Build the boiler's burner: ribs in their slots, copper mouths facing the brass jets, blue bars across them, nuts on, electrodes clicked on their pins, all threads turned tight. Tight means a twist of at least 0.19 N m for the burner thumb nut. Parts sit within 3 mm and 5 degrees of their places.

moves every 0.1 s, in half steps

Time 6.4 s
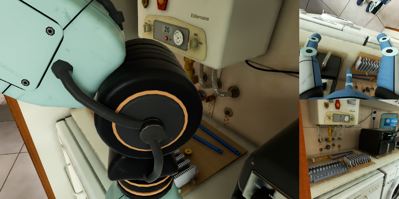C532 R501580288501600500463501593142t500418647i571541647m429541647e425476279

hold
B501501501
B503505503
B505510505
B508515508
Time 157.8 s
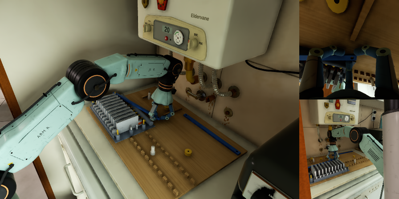C532 R511637439483598492538499408026t500480632i518510633m482511632e456565389

Rt500503500i496498500m504498500
Rt500503500i496497500m499500500
Rt500504500i495497500m499500500
Rt500504500i495498500
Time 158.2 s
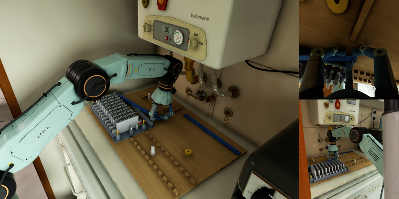C532 R511637439483598492538499408020t500483633i514507633m481511633e456565389

Rt500505500i495498500
Rt500505499i500500499
Rt500505499
Rt500505499
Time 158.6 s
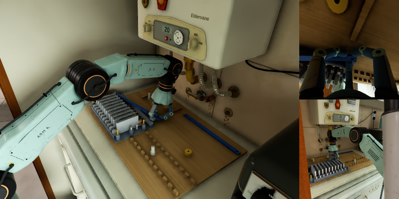C532 R511637439483598492538499408018t500487633i513507633m481511633e456566389

Rt500505500i500501500
Rt500506499
Rt500506499
Rt500503498i499500500m502499499
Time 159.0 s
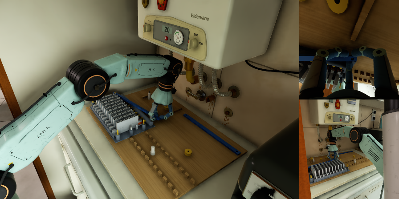C532 R511637439483598492538499408016t500491634i513508633m480512634e456566389

Rt500503497i497498498m505497497
Rt500505495i494496496m508495495
Rt500506495i493496495m509494495
hold
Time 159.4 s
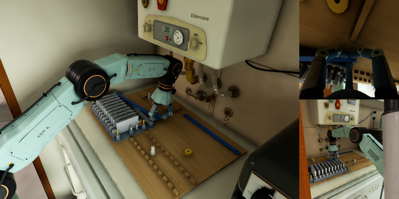C532 R511637439483598492538499408011t500492632i508504630m480512633e456566389

Ri497499498
hold
hold
R500496500500500498500
R499492498500500492500
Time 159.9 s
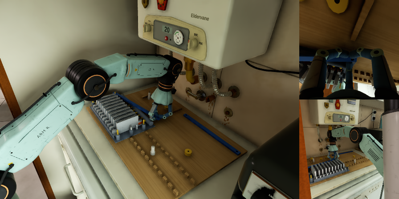C532 R511637439483598492538499407011t500492632i508504629m480512633e456565389

R493484494501502486500
R489478493504504482500
R484472488506508477500
R478470480506512475500
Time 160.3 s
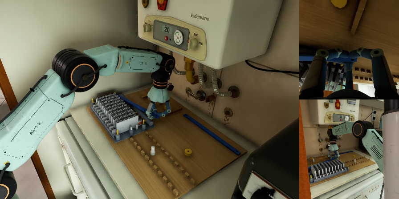C532 R510633438494600494535497407011t500492632i508504629m480512633e448554384

R470472472505516479500
R466476469501518486500
R464480469498520491500
R462484470495522497500
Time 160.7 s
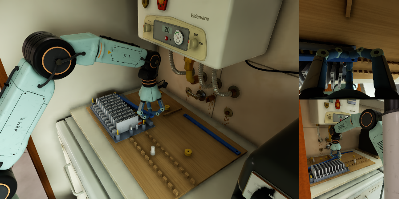C532 R504628432507600497523495403011t500492632i508504629m480513633e438541376

R465490473494520501500
R472496479495516503500
R480500487495510503500
R488498491498506501500
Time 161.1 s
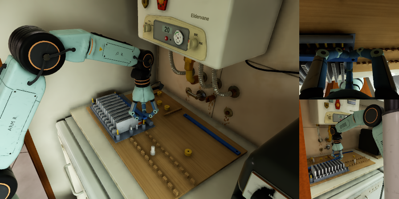C532 R497626426507599492509492401011t500493632i508504629m480513633e434538373

R493500496
R498500500500502500500
hold
hold
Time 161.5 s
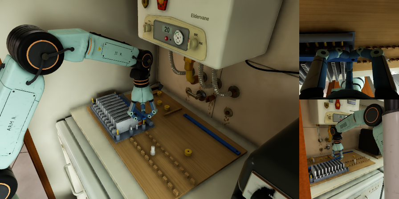C532 R497626425507599492507491401011t500493632i508504629m480513633e433537373

hold
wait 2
R502504500499500506500
R504510499497498512500
R504510499
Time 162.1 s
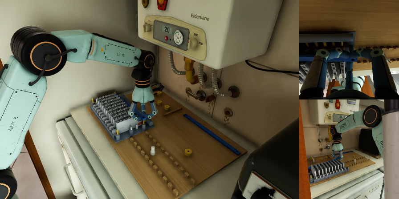C532 R497627425502600491508491401011t500493632i508504629m480513633e435539374

R502506499
R498504500501500502500
R500506500
R500506500502500500500
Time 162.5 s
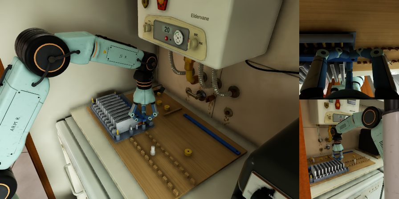C532 R497628425500600491509491401011t500493632i508504629m480513633e436540374

R500506500504500501500
hold
hold
hold
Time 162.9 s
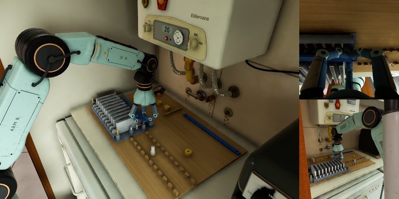C532 R497629425500600493509493401011t500493632i508504629m480513633e437540374

R500508498501500502500
R500514498505500503500
R500516500505500503500
R500512500505500503500
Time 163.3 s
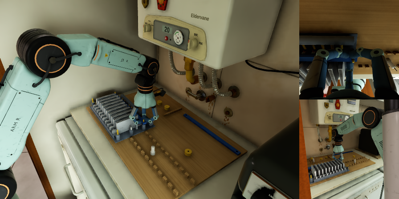C532 R497632425498600496509496400011t500493632i508504629m480513633e437540374

R500510500
R500506500501500502500
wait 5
R500502500t500502498i499500500m508494496
Rt500494500i505504502m504496498
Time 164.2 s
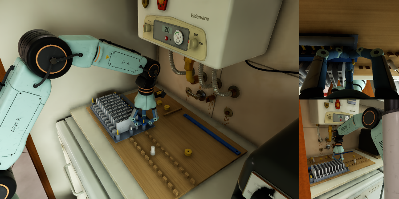C532 R497633425496600497509498400011t500493631i508504629m480513633e438540374

Rt500486501i511507503m500499499
Rt500484502i512508503m499500499
Rt500487502m498501500
Rt500495500
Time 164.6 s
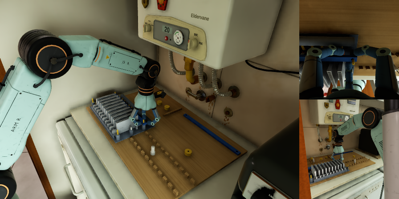C532 R497633425496600497509498400031t500476633i519511632m479512632e438540374

hold
hold
R500496500t500501500
R500490500
R500484500
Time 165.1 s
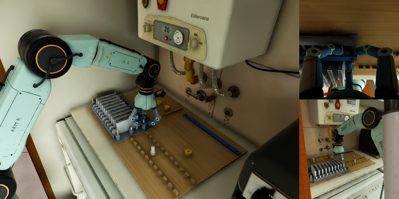C532 R497632425496600497509498400033t500476633i521512632m479512633e438540374

R500478500
R500478500
R500482500
R503488497502494500500
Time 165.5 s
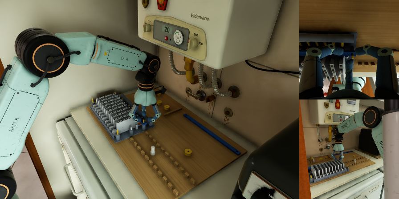C532 R497628425496600497509498400033t500476633i521512632m479512633e437539373

R508494492502486499500
R516498485502470499500
R528498478505450497500
R543502475505430495500t500495500i505503500m496502500
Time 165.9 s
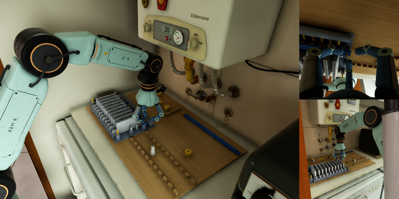C532 R501627422498600499531500405033t500476633i521512632m479512633e437539371

R556508478506414493500
R565512485506406493500
R570514490504406491500
R571516494502406490500
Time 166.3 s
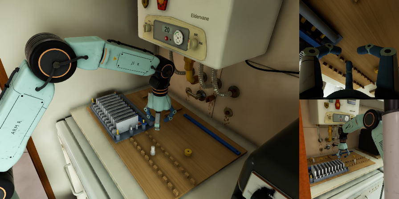C532 R514629419503600503583499445042t500471633i526515633m475514633e443542371

R569518496501406488500
R571518496499406487500
R571514496499406487500
R571512496497406487500
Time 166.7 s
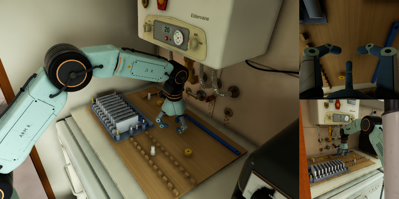C532 R530633418508600506599492512043t500471633i526515633m475514633e452550373

R570510498497408485500
R570510498495408485500
R570510498493406484500
R574508499492406484500
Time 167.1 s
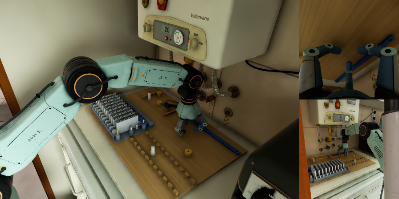C532 R545635417513599509567485573043t500471633i526515633m475514633e460559374

R574508499492406484500
R568508498492412484500
R558506497491426486500
R546504498493444488500
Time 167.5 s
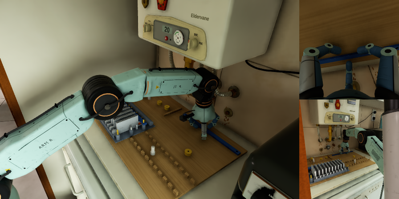C532 R560636417517598512508487599043t500471633i526515633m475514633e470573374

R529504501496464493500
R514502501499482496500
hold
hold
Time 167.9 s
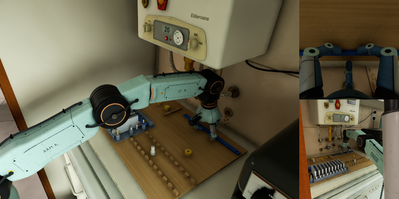C532 R564637417518598513490489599043t500471633i526515633m475514633e473579374

R500498500500500500500
hold
hold
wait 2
R500504500
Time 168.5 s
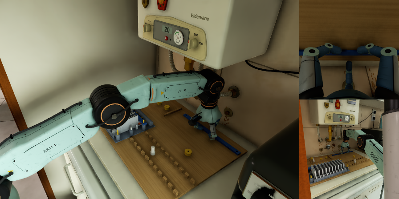C532 R564636417518597513490489599043t500471633i526515633m475514633e473579374

R502508500
R502512500500500498500
R502516500
R500512500
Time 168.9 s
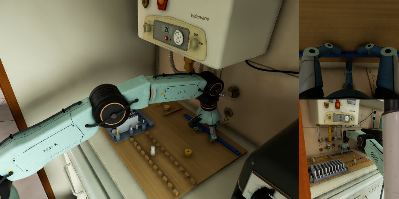C532 R564639417519597513490489599043t500471632i526515632m475514633e473578374

R500510500
R500510500
Rt500499501
Rt500505501i497497501m504498500
hold
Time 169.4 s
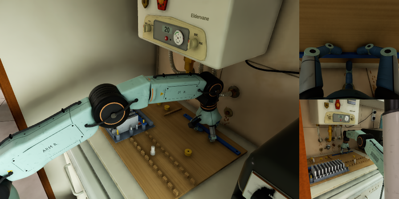C532 R564639417519597513490489599038t500474632i524514632m477514633e473578374

Ri497497501m504498500
Rt500502501i497498501m504497500
Rt500502501i497498501m504497500
Ri496498501m504497500
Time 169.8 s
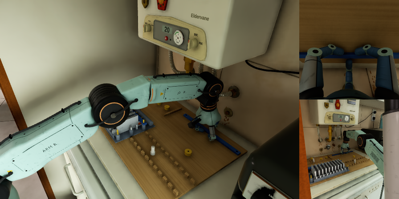C532 R564639417519597513490489599030t500477632i520512632m481511633e473578374

Rt500502501i496497501m505498500
Rt500503501m505498500
Rt500503501i496497500m505498500
Rt500504500i496497500m500500499
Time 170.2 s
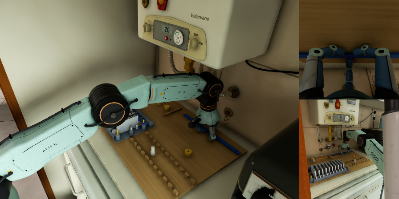C532 R564639417519597513490489599022t500480633i516509633m484510633e473578374

Rt500504500i495498500m500500499
Rt500504500i495498500
Rt500504500i495498500
Rt500504500i495498500m501499499
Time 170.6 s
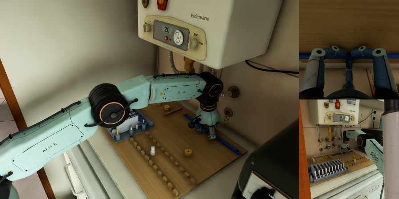C532 R564639417519597513490489599018t500484632i513507633m482511633e473578374

Rt500504500i495498500
Rt500504500i495498500m501499499
R502508500t500504500i495498500
Rt500504500i495498500m501500499
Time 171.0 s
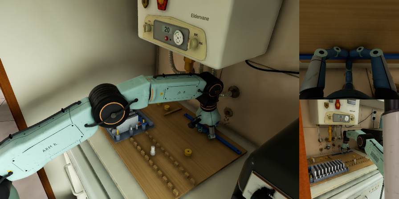C532 R564639417519597513490488599013t500489633i508504633m480511633e473578374

Rt500505500i495498500
Rt500505500m501500499
Rt500505500
Rt500501498i497499497m504498498
Rt500502497i495497496m506496497
Ri494496495
Ri495497496
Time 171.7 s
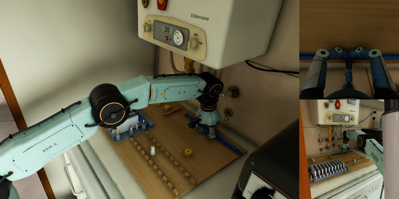C532 R564639417519597513490488599011t500491633i507503633m479512632e473578374

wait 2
R498504500
R497500497
R488494497t500504497i494497496
R479486495m507496497
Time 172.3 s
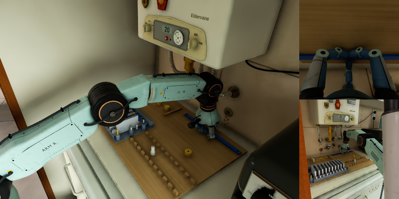C532 R564639417519597513490489599011t500491633i507503633m479512633e472576374

R464476496
R454474493
R456478494
R460484495
